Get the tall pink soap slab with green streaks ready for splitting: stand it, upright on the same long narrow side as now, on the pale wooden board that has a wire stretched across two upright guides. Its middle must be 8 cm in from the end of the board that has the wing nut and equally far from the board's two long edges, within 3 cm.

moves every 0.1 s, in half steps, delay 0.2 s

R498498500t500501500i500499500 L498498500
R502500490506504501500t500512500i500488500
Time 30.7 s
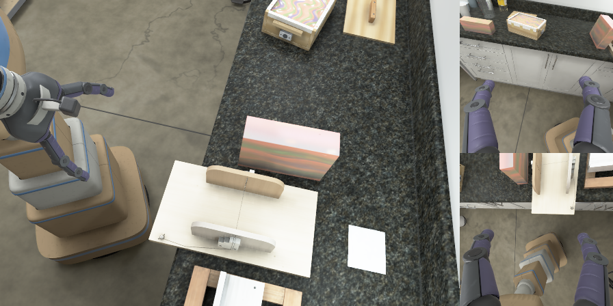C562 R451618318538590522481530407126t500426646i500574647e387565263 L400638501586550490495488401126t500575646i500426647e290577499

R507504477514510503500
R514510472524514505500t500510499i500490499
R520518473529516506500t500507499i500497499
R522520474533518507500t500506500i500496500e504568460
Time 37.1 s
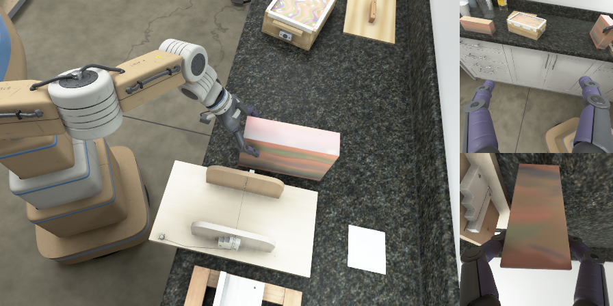C562 R529679354564576488518500598069t500455646i500540647e450607324 L400638501586550490495488401126t500575646i500426647e289577499

Rt500505500
Rt500505500
Rt500500499
Rt500511498i500482497
Rt500522495i500466491
Rt500530492i500457486
hold
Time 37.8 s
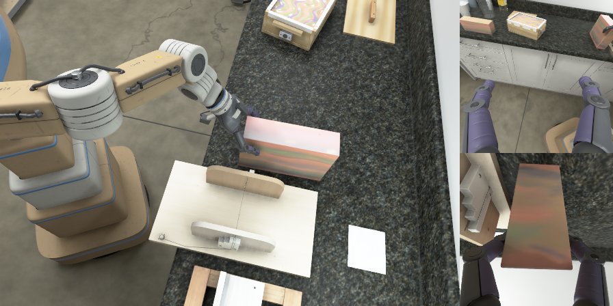C562 R529679354564576488518500598063t500460646i500540646e450607324 L400638501586550490495488401126t500575646i500426647e289577499

Rt500531491i500457485
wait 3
R497494495
hold
R497494495
hold
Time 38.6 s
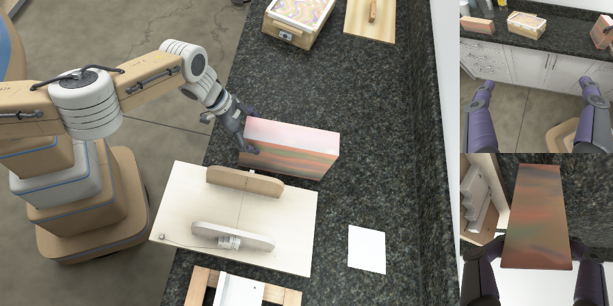C562 R529679354564576488518500598060t500462645i500538646e450607324 L400638501586550490495488401126t500575646i500426647e289577499

hold
R503482496501500504500
R507470497502502509500
R496464507502506509500
R478468520502510509500
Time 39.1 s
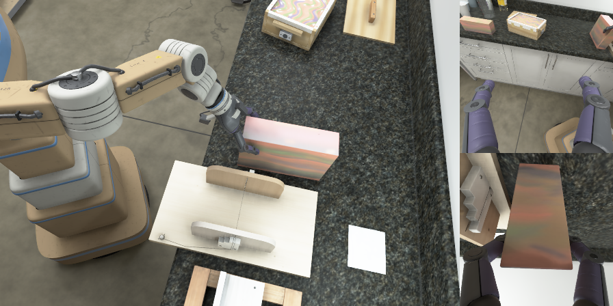C562 R528679354563577489518500598060t500462645i500538646e450607324 L400638501586550490495488401126t500575646i500426647e289577499

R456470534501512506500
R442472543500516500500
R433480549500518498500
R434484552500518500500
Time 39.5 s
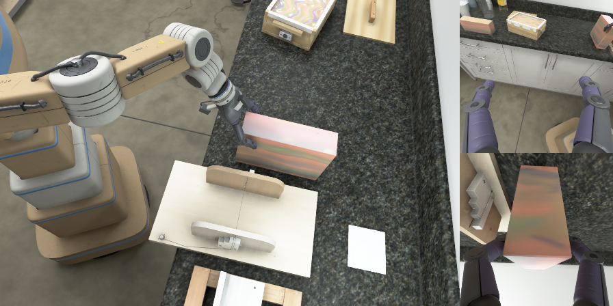C562 R526675357557581486524500597060t500462645i500539647e449604330 L401638501586550490495488401126t500575646i500426647e289577498

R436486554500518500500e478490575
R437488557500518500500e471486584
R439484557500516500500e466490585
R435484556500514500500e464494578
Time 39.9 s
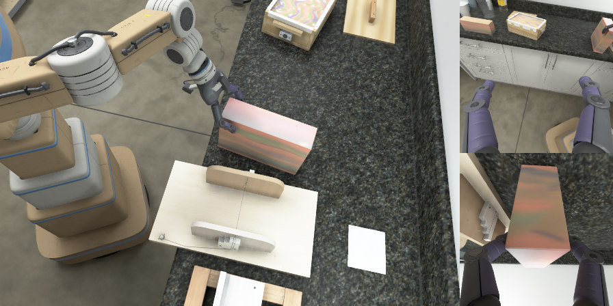C562 R513674368555581479536500593060t500462645i500539647e446603341 L400638501586550490495488401126t500575646i500426647e289577498

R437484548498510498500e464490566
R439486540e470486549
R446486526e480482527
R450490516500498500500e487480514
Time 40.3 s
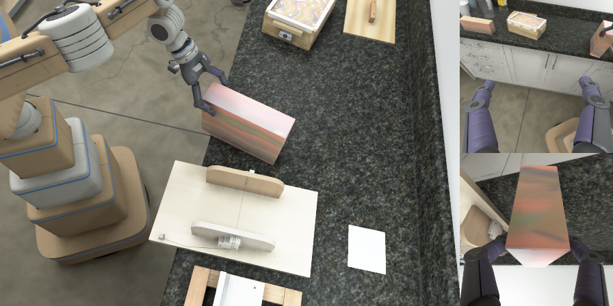C562 R502674379552581473546500589060t500462645i500539647e440601355 L400638501586550490495488401126t500575646i500426647e289577498

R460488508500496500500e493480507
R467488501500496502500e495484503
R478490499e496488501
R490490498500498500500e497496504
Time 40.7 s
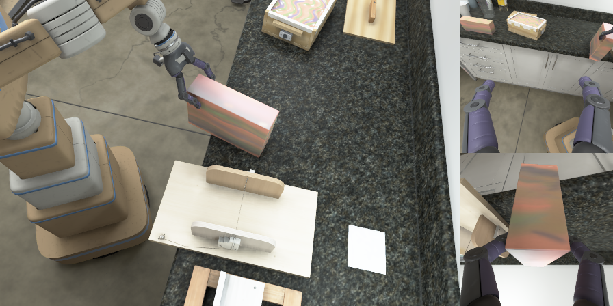C562 R492674384553580473545500589060t500462645i500539647e437598358 L400638501586550490495488401126t500575646i500426647e289577498

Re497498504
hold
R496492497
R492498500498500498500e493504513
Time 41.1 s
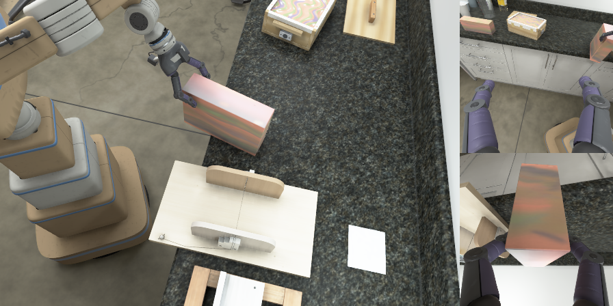C562 R490673384553581474544500590060t500462645i500539647e437596357 L400638501586550490495488401126t500575646i500426647e289577498

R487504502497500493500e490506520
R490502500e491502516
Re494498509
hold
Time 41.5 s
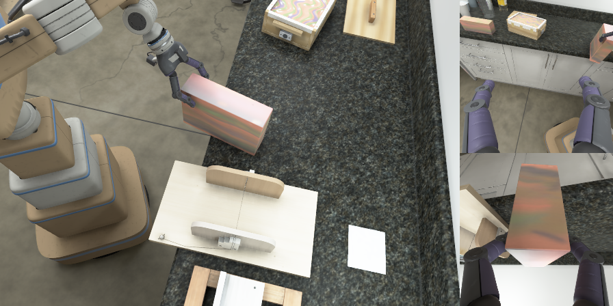C562 R489675385554579473544500590060t500462645i500539647e436597359 L400638501586550490495488401126t500575646i500426647e289577499

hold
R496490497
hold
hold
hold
